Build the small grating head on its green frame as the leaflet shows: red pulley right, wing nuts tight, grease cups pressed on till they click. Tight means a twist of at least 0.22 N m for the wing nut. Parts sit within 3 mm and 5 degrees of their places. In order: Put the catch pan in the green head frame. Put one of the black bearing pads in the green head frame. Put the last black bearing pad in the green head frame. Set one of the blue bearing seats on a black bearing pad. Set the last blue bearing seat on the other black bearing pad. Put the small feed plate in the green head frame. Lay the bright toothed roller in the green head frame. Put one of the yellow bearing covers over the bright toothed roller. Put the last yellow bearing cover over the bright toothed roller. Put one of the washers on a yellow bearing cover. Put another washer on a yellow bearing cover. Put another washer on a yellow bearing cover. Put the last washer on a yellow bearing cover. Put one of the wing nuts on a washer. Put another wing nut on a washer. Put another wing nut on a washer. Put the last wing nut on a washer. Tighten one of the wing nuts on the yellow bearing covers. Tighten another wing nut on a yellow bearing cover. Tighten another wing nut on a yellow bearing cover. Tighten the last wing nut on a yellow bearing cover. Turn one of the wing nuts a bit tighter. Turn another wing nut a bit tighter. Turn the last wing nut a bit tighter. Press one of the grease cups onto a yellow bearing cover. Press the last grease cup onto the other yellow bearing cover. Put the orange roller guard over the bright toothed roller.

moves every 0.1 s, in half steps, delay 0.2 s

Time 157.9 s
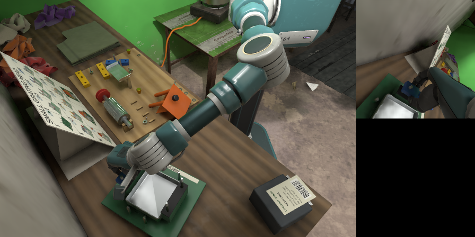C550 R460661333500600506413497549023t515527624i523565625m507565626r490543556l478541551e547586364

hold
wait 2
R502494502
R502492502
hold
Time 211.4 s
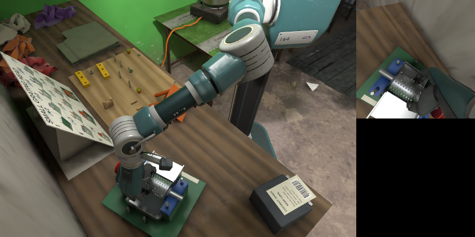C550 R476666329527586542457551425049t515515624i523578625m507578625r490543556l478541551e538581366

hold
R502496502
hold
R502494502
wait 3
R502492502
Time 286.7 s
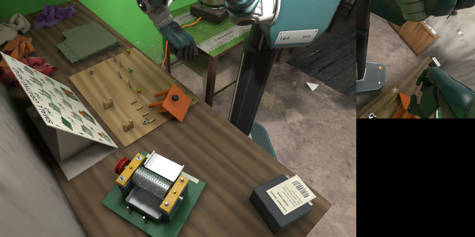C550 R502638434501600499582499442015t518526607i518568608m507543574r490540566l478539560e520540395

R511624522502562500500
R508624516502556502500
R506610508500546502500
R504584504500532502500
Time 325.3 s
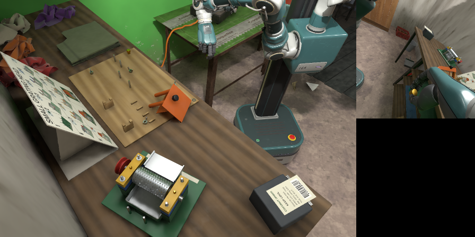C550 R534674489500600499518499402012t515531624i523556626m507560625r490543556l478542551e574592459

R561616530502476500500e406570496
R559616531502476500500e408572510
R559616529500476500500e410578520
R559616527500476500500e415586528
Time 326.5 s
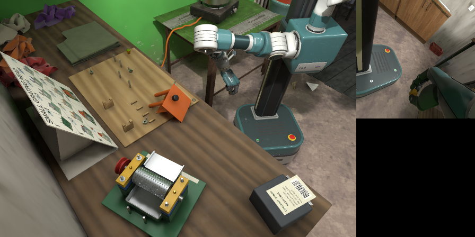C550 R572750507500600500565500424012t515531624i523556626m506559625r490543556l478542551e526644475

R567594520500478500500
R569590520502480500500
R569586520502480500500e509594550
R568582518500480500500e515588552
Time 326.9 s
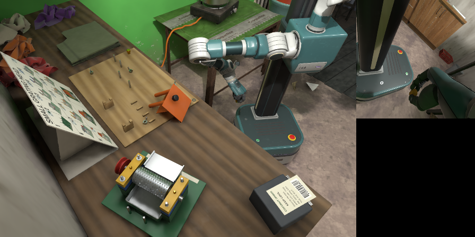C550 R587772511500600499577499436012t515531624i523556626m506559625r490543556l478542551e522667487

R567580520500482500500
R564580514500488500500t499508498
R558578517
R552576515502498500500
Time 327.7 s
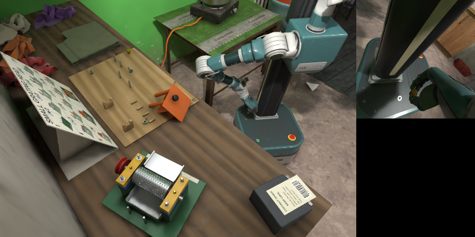C550 R613807519501600500587499450012t514531624i523556625m506559625r490543556l478542551e533705505

R506526502
Rt500506499i500497499
R500500500t500505499i500498499m500497498r500500501l501500501
hold
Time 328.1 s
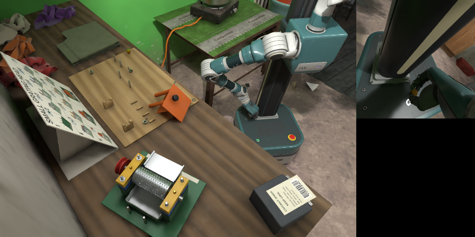C550 R616819520501600500586500450012t514531624i523556625m506559625r490543556l478542551e539713510

Rr500499502l501499502
hold
hold
R498500498
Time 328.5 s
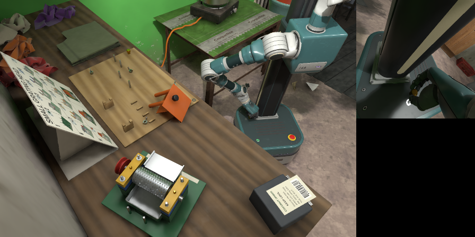C550 R616819520501600500586500450013t514530625i524556625m506560625r490543557l478541552e539713510

hold
hold
hold
hold
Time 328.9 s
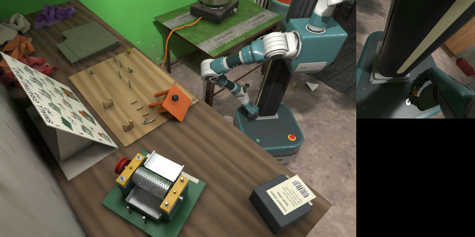C550 R616819519501600500586500450013t514530625i524556625m506560625r490542558l479541553e539713510

R502504498
R504508498
R504510500t501506499
R502508500
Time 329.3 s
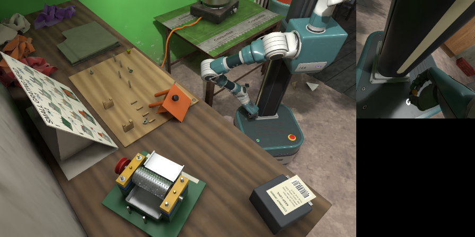C550 R616820519500600500586500450013t514530625i524556625m506560625r490542558l479541553e539713510

R502506500
R502506500
hold
R500502498
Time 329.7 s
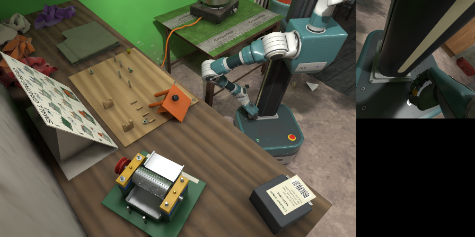C550 R616822519501600500586500450013t515530625i524556625m506560625r490542558l479541553e540714510

R500502498
R500504500
hold
R500502500
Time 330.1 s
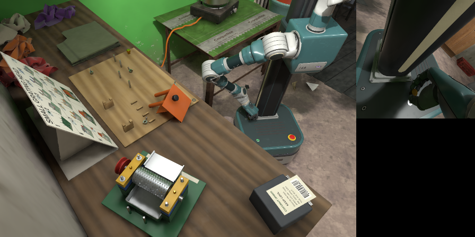C550 R616822519500600500586500450013t515531625i524556625m506560625r490542558l479541553e541714510

R500502498
hold
hold
hold
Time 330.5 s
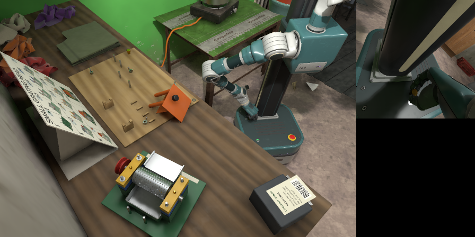C550 R616823519501600500586500450013t515531625i524556625m506560625r490542558l479541553e541715510

R498500500
R494500502
R492500502
R490500502
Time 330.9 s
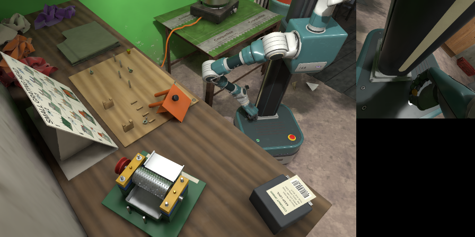C550 R616823519501600500586500450013t515531625i524556625m506560625r490542558l479541553e541715510

R486500504
R484500504
R482500504
R480500507
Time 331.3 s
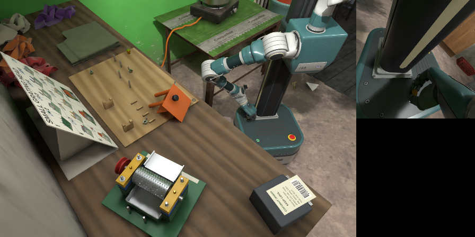C550 R613823520500600500586500450013t515531625i524556625m506560625r490542558l479541553e540714510

R478500507
R478500505
R480500505
R482500504
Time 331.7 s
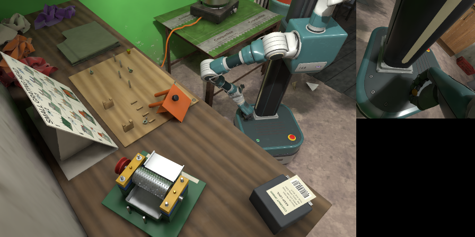C550 R608823521500600500586500450013t515531625i524556625m506560625r490542558l479541553e539712509

R484500504
R488500502
R494500502
R498500500
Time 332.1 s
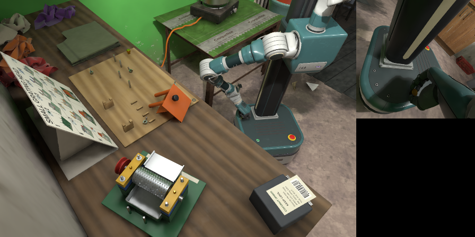C550 R604823522500600500586500450013t515531625i524556625m506560625r490542558l479541553e538711508

hold
hold
R506500498
R512500496
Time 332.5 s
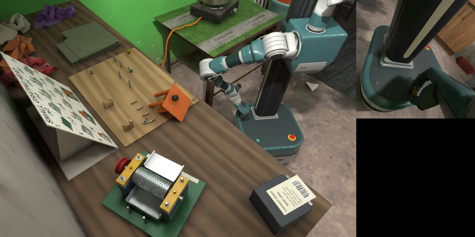C550 R604823522500600500586500450013t515531625i524556625m506560625r490542558l479541553e537710508

R514500492
R510500488
R502500486
R498500486
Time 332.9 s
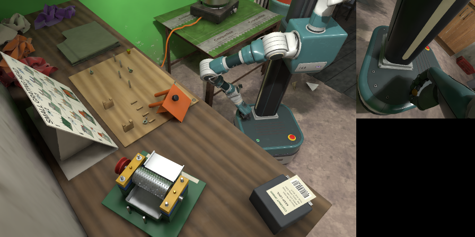C550 R606823521500600500586500450013t515531625i524556625m506560625r490542558l479541553e538711508

R496500492
hold
hold
hold
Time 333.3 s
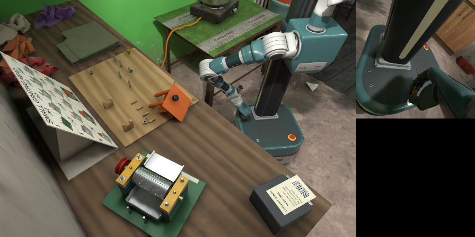C550 R605823519500600500586500450013t515531625i524556625m506560625r490542558l479541553e537711507

R502500500
R502500502
R500500502t500506498m501498499
R496500502
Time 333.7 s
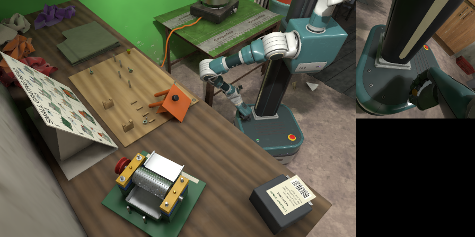C550 R605823519500600500586500450013t515531625i524556625m506560625r490542558l479541553e537710507

R492500502
R490500502
R486500502
R484498502
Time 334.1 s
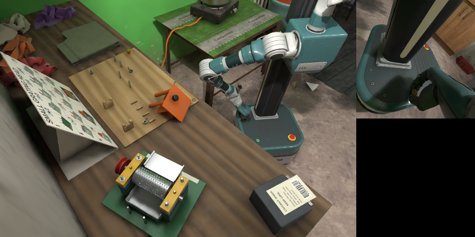C550 R604823520500600500587500450013t515531624i524556625m507560625r490542558l479541553e537710507

R482498504
R480500505
R478500505
R476500505
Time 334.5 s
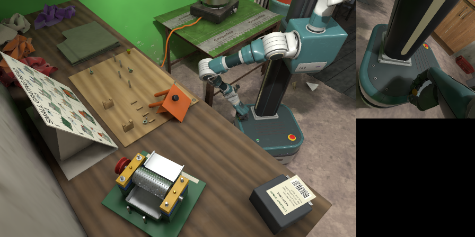C550 R600823521500600500586500450013t515531624i524556625m507560625r490542558l479541553e536709507

R476500507
R476500507
R480498505
R486500504
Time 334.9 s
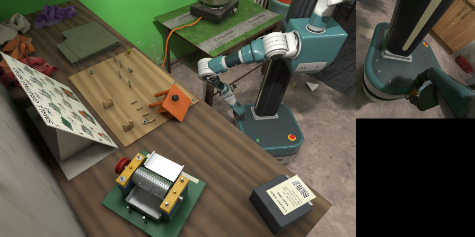C550 R595823522501600500586500450013t515531624i524556625m507560625r490542558l479541553e535708506

R490500502
R492500502
R492500500
R494500500
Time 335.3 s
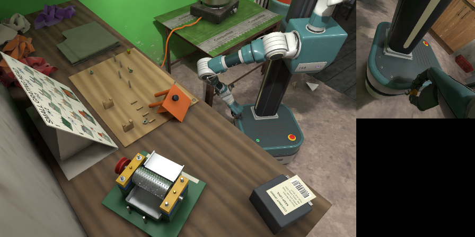C550 R592823523500600500586500450013t515531624i524556625m507560625r490542558l479541553e534707505

R494498500
R494498502
R494500502t502506498m499496499
R496500502
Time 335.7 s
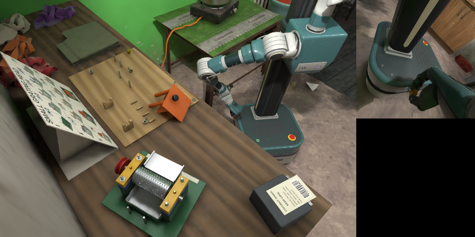C550 R590823523500600500586500450013t515531624i524556625m507560625r490542558l479541553e534706505

R498500500
hold
hold
hold
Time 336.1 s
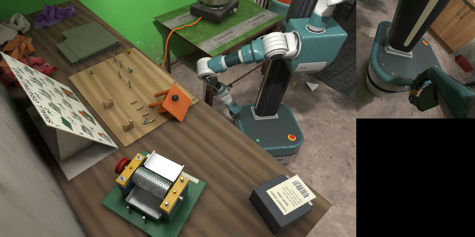C550 R590823523500600500586500450012t516531624i524557625m506560625r490542558l479541553e534706505

Rt499506499m500497499
R500498500
R500494500
R506490502
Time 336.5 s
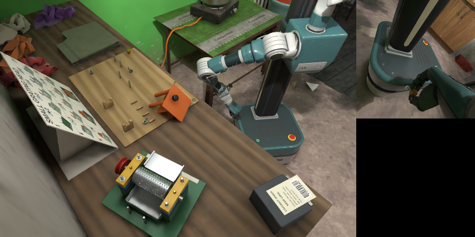C550 R590823523500600500586500450013t516531624i524557625m506560625r490542558l479541553e534706505

R522490503
R536494505
R544500505
R540504503
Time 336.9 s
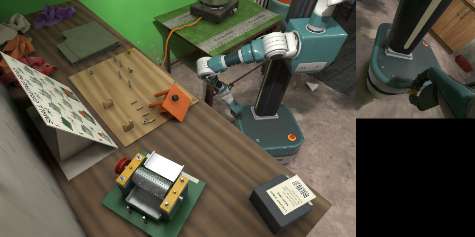C550 R592821524500600500586500450013t515531624i524557625m506560625r490542558l479541553e534705505

R524506501
R508506500
R500504500
R498502500
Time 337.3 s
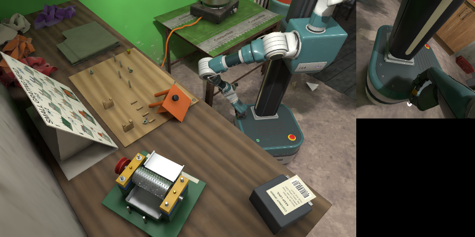C550 R599822525500600500586500450013t515531624i524557625m506560625r490542558l479541553e536708508

R496502500
R492500502
R488500504
R488500504
